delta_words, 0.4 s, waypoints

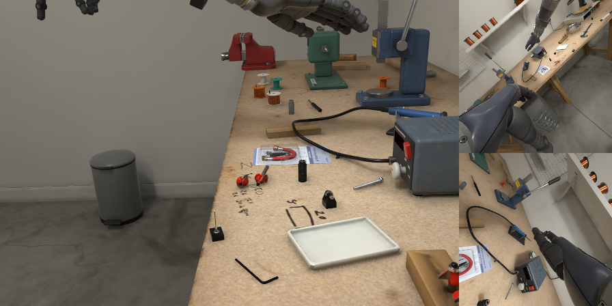R 123 117 697, 38 91 -16, 81 -24 54, 30, tips 62 100 75, 25 141 99, 4 150 105, -17 136 106, -41 113 94. L -355 24 997, 4 100 -8, -95 6 31, 96, tips 15 12 123, 21 -106 124, 4 -106 125, -13 -107 122, -28 -104 102. Camera 298, -2 35 94, 100 7 0

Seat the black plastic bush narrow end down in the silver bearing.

R right 0 close 30t482484517i504474520m501395485r506416494l511451503 L right 0 tipaway 0
